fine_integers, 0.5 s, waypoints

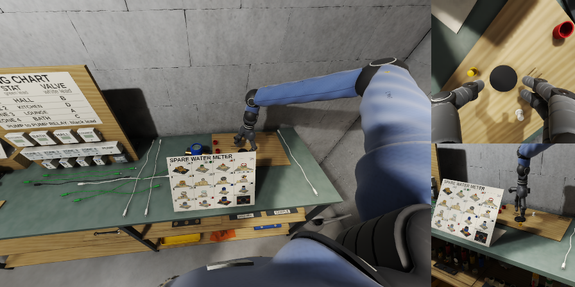R 741 -398 69, 0 0 -100, 91 42 0, 75, tips 0 -50 176, 15 48 178, -15 48 178. Base. Head -16 46. Camera 135 -30 825, 66 -19 -72, -28 -96 0
74108,-39794,6905,-16843,-26506,-57,7538,0,-4979,17641,1517,4810,17845,-1517,4808,17806,0,0,0,-2789,8026

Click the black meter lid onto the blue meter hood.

74125,-39639,3654,-16880,-26529,-63,7593,0,-5009,17643,1517,4849,17848,-1517,4846,17809,1,0,2,-2767,8032
